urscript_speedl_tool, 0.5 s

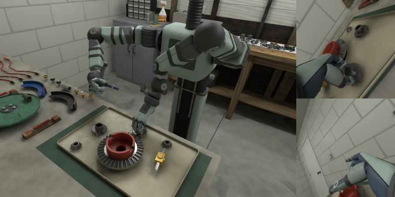R -135 366 609, 83 1 -56, -53 -34 -78, 55, tips 13 -7 104, 13 84 105, 5 37 63, -8 33 55. L -10 538 587, 0 100 1, 63 0 78, 27, tips 13 -19 104, 18 -59 105, 3 -58 105, -10 -52 102. Base. Camera 572, 3 55 84, 100 -5 0

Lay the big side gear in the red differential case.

speedl(in_tool([0.001, 0.000, 0.076, 0.00, 0.00, 0.00]), a=5) # right
rq_move(80) # right
set_thumb([0.000, 0.000, 0.000]) # right
set_index([0.000, 0.000, 0.000]) # right
set_middle([0.000, 0.000, 0.000]) # right
set_ring([0.000, 0.000, 0.000]) # right
speedl(in_tool([-0.003, -0.005, -0.066, 0.01, 0.16, 0.00]), a=5) # left
rq_move(217) # left
set_thumb([0.000, 0.000, 0.000]) # left
set_index([0.000, 0.000, 0.000]) # left
set_middle([0.000, 0.000, 0.000]) # left
set_ring([0.000, 0.000, 0.000]) # left
set_base([0.000, 0.000, 0.000])
